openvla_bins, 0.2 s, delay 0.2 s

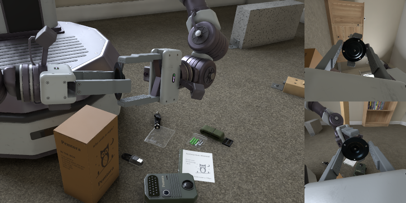R -57 -37 521, 93 -4 36, 36 27 -89, 69. L -52 -36 514, -70 16 -70, 5 -96 -27, 69. Camera 580, 5 -84 -54

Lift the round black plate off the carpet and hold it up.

128 128 128 128 128 128 154 128 128 128 128 128 128 201
